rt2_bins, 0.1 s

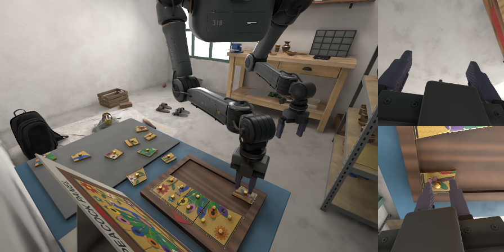R 474 -52 57, 0 0 -100, -60 -80 0, 29. L 200 276 53, 0 0 -100, 0 -100 0, 94. Base. Camera 843 -272 496, -86 10 -49, 12 99 0

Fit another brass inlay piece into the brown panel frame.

0 121 111 132 128 129 135 177 128 128 128 128 128 128 0 128 128 128
